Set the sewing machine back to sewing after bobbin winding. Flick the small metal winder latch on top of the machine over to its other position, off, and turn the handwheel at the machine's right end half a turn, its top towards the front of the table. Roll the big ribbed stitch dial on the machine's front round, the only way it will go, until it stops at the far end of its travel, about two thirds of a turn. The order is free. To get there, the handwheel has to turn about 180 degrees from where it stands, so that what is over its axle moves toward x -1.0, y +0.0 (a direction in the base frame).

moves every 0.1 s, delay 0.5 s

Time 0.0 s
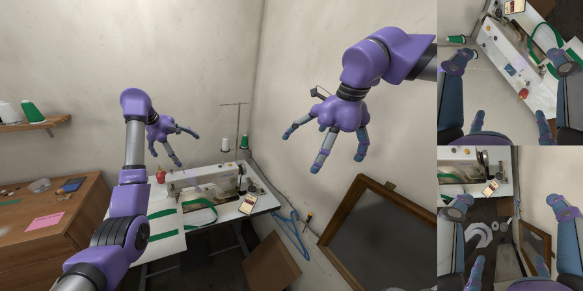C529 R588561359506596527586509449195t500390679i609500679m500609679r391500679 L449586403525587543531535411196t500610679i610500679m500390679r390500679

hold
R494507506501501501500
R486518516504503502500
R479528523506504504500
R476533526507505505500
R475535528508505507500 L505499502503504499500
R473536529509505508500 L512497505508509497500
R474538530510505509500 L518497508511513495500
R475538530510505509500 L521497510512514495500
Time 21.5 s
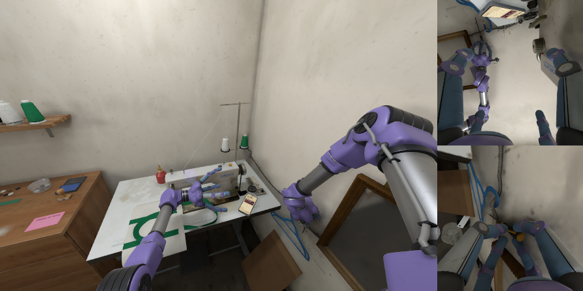C529 R623678377558579520576456452024t500479679i524499680m499523680r479500679 L505649395597499524480556580196t500610679i610500679m500390679r390500679

R493471498502500492500t500508495i482497491m500484492r511500494
R490471497503500491500t500514493i473497486m500476487r520500489
R486472496503500490500t500517490i468500480m503470481r524500484
R482475497502499493500t500514491i470504480m506472482r520499486
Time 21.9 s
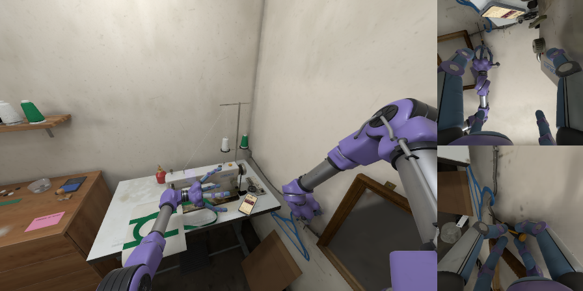C529 R621670376560577521575455451026t500479679i527503681m501525681r479500679 L505649395597499524480556580196t500610679i610500679m500390679r390500679

R477478499502497497500t500509495i476506486m506478487r515499491
R473481502502494502500t500508495i477507486m506479487r514499491
R470484506502491506500i478507487m506480487
R468486510501490509500t500507495i479507488m506481488r512499492
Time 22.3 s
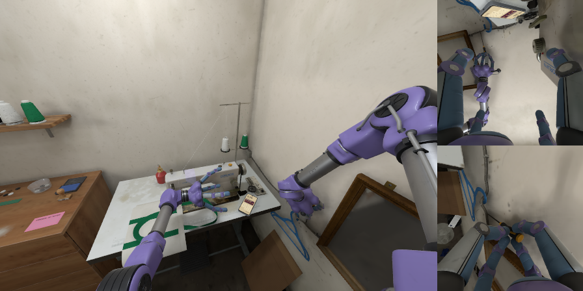C529 R617656375569568524569448449008t500489674i519495678m494517677r490501673 L505649395597499524480556580196t500610679i610500679m500390679r390500679

R466488513501489511500t500506496i480508489m506482489r511499493
R464489515501488513500i481508489
R463491517501487514500t500506497
R462492519501487515500m506483490r510499494
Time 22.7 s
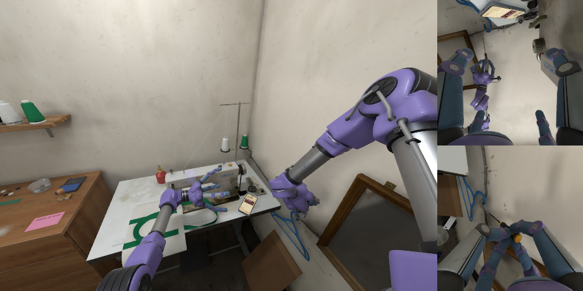C529 R608649376568567531572449452008t500490674i518494677m494517677r490501673 L506649395597499524480556580196t500610679i610500679m500390679r390500679

R462493521500487515500t500505497i481508489
R463494522500487515500i482508490
R464495523501487516500t500504497i483508491m506485491r508499495
R464496523501487516500i484508491
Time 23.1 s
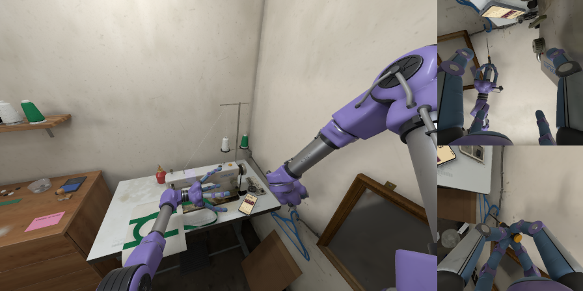C529 R590644382547577543587465466008t500489674i518494678m494517677r490501674 L505649395597499524480556580196t500610679i610500679m500390679r390500679

R466497524500487516500t500504498m506485492r507499496
R467498524500487516500m506485491r508499495
R469499524501487516500t500505497i483509490m506484491r509499495
R470500524501487516500t500504497r508499495
